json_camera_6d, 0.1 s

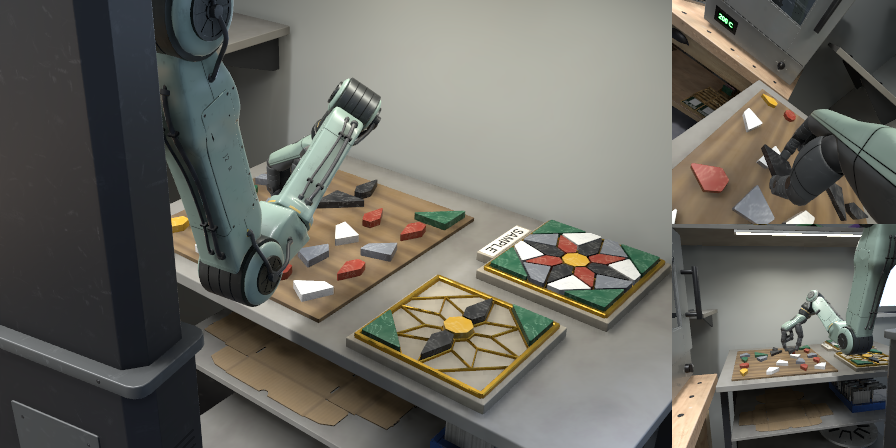R -78 -22 1597, -1 88 47, -74 -33 58, 16, tips 20 32 148, 20 80 150, 8 54 76, -14 52 67. Base. Camera 821, 1 -88 -47
{"arm": {"position": [-0.078, -0.022, 1.597], "rotation": [-0.669, 0.344, -0.658, -0.743, -0.327, 0.584], "gripper": 0.016, "thumb": [0.020, 0.032, 0.148], "index": [0.020, 0.080, 0.150], "middle": [0.008, 0.054, 0.076], "ring": [-0.014, 0.052, 0.067]}, "base": [0.000, 0.000, 0.000]}

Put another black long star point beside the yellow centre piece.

{"arm": {"position": [-0.048, -0.006, 1.570], "rotation": [-0.772, 0.296, -0.563, -0.636, -0.363, 0.681], "gripper": 0.001, "thumb": [0.021, 0.041, 0.146], "index": [0.021, 0.072, 0.148], "middle": [0.008, 0.053, 0.077], "ring": [-0.014, 0.052, 0.067]}, "base": [0.000, 0.000, 0.000]}
